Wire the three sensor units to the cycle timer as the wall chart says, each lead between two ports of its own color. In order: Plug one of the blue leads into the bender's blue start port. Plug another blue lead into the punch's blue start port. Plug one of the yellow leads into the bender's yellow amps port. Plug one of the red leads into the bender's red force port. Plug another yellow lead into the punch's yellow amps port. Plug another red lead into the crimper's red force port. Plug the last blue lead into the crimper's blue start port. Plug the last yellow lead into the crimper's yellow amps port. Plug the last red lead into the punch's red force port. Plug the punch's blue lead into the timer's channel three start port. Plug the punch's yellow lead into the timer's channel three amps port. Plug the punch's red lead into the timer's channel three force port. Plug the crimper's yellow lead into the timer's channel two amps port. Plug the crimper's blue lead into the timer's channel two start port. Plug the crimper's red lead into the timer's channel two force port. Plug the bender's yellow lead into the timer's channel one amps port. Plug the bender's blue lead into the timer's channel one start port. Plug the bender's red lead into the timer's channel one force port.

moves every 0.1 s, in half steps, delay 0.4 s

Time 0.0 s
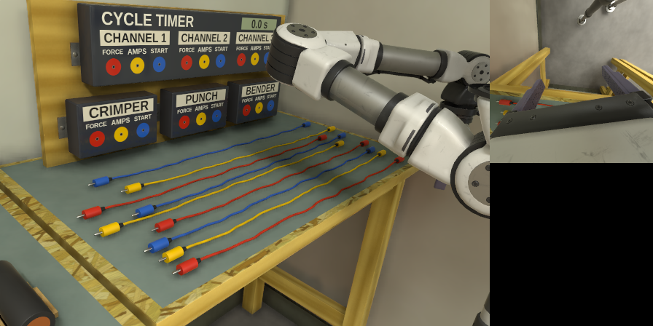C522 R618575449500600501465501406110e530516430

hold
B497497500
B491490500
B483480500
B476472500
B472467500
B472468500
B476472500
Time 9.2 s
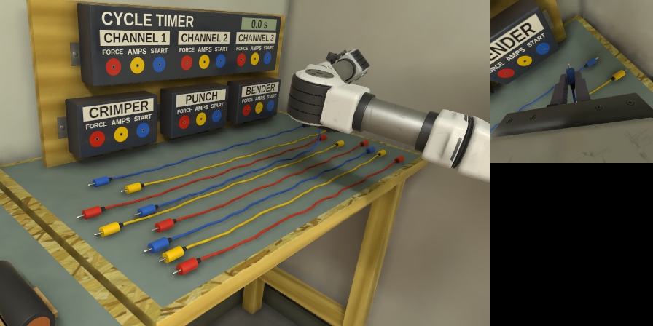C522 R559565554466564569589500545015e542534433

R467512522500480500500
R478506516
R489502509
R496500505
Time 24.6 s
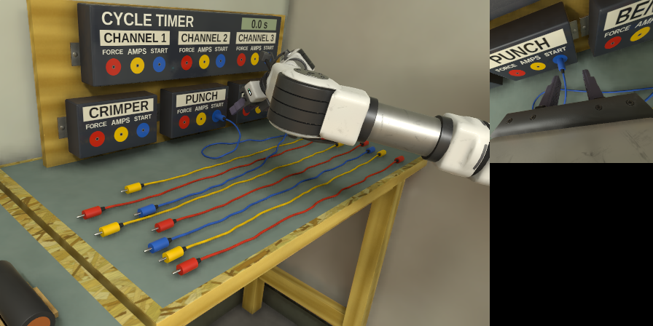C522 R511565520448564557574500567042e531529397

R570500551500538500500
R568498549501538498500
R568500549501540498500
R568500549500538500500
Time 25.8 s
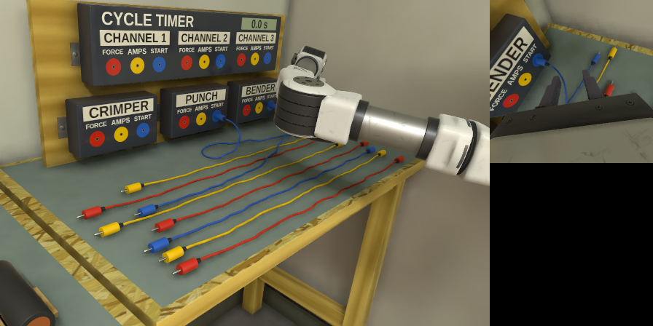C522 R556564552509564576599500488042e536536419

R565522535500538500500
R562534530500538500500
R550540522500532500500
R535538515500524500500
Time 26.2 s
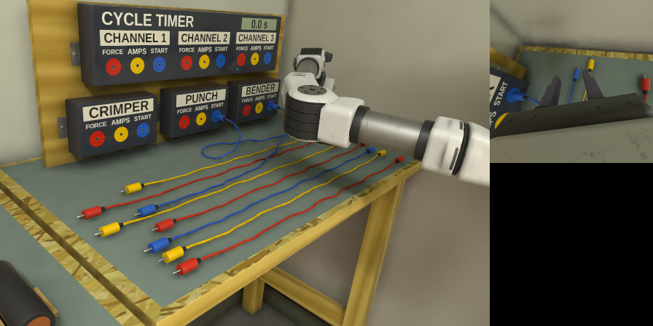C522 R570565561530564570592500461042e541542432

R520528507500514500500
R509516502
R500508500
hold
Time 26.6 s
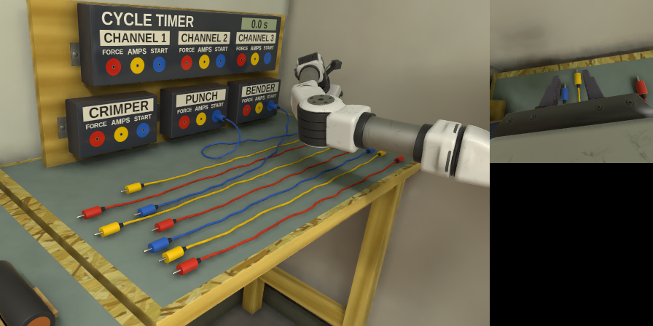C522 R583571568548564560578500438042e550549444

hold
R502516501500500500486
R502532501500502500500
R502538501
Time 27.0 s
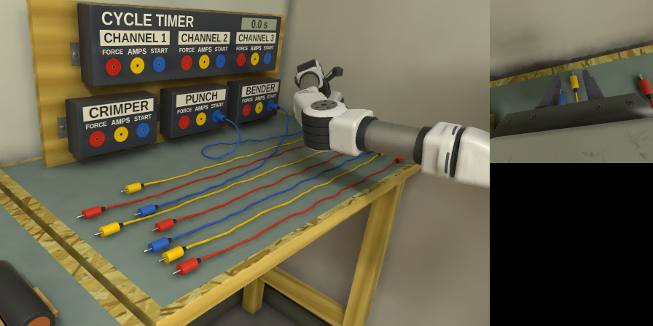C522 R586575569552564557574500433042e552551447

R503534500
R503530500
R500524500
R500514500
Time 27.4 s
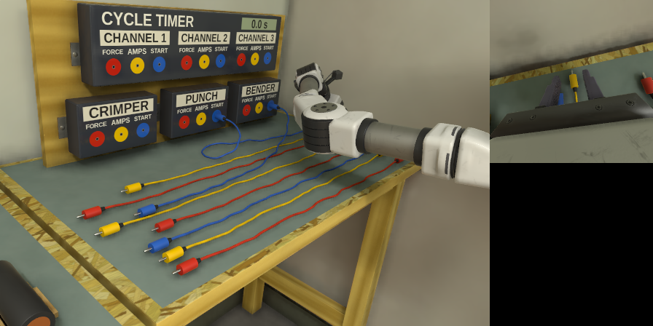C522 R586579569552564556574500433042e553553447

hold
hold
R500502500499500502471
hold
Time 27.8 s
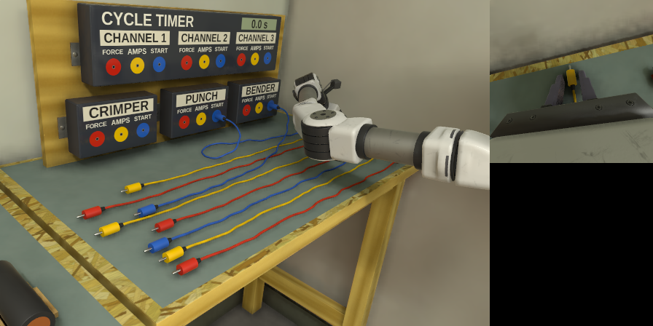C522 R586585569552564556574500432028e553557447

hold
hold
hold
hold
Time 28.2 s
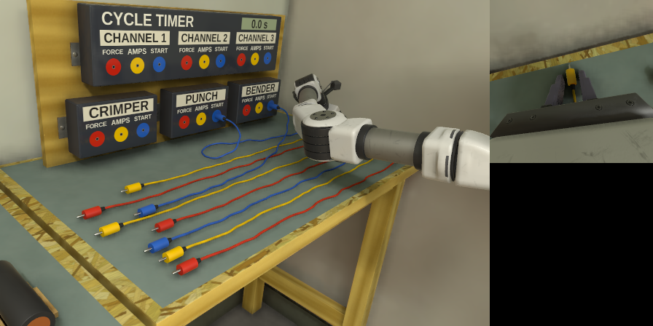C522 R586586569552564556574500432028e553557447

R501500498500500500500
R500480500500496500500
R494458500500492500500
R486444501500480500500
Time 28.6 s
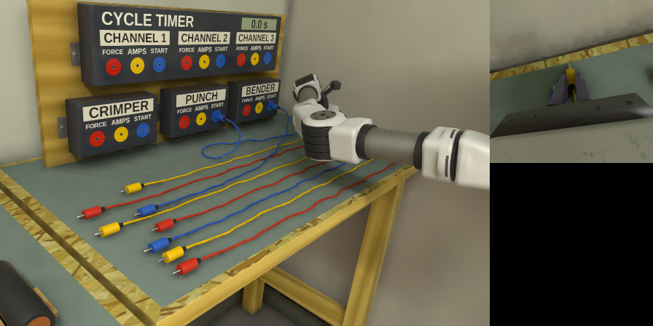C522 R586586569552564556574500432015e553556447

R480444501500470500500
R477446499502464501500
R476452497502464501500
R471462493501464498500
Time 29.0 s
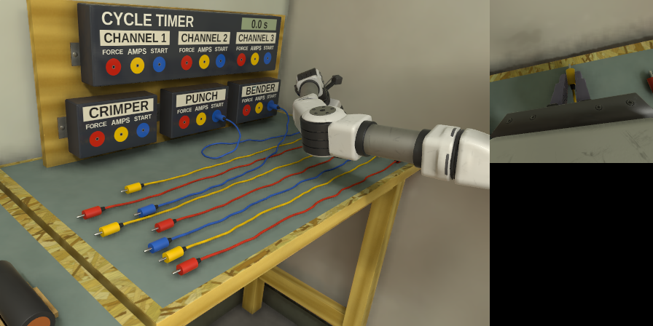C522 R585580569549565559577500436015e552554446

R467470489501464498500
R461478484502464501500
R458482482500462500500
R455488479500462500500
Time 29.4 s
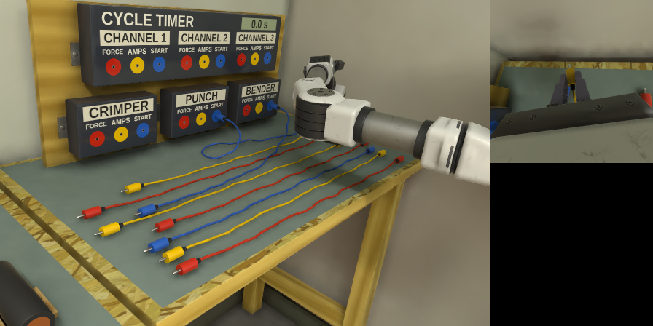C522 R580569569532565569591501458015e547544441

R453494478500464500500
R452498476500464500500
R451498473500462500500
R450500472500462500500
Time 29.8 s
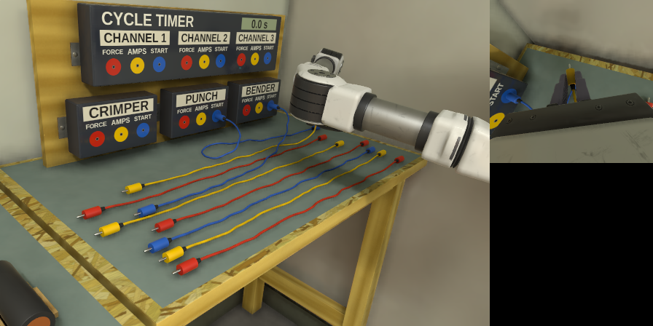C522 R572565565512564576599500484015e543535435

R448502471500464500500
R448504471500464500500
R450504469500462500500
R450506469500462500500
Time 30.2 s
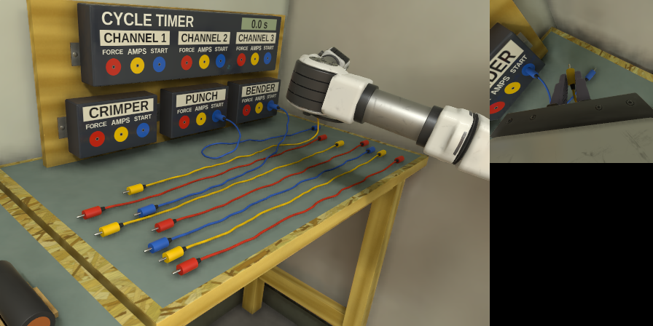C522 R562565560491564576599501512015e541529430

R450506472500464500500
R452508479500464500500
R454512486499464502500
R457518500499464502500
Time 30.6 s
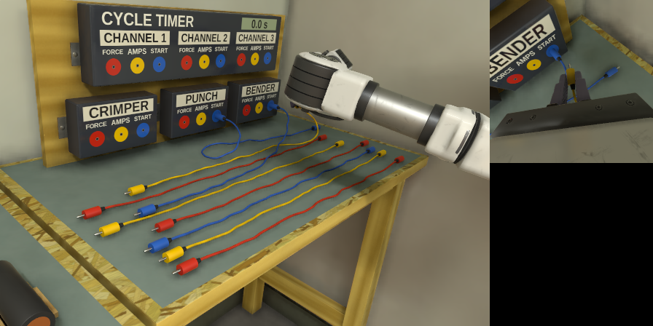C522 R551565553470564571592500538015e540526427

R460522513500464500500
R464520519502474501500
R470512522500484503500
R480506517
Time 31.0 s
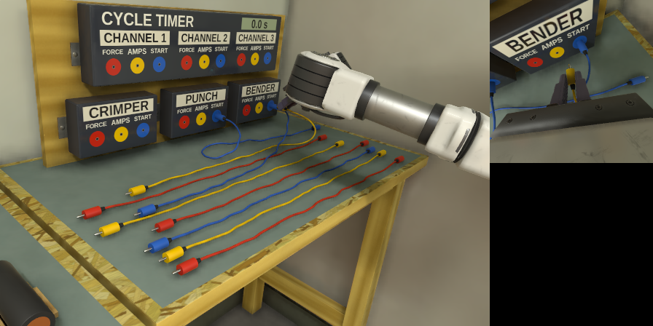C522 R540568549453564560579500562015e541526428

R489502509500498500500
hold
R500498500
hold
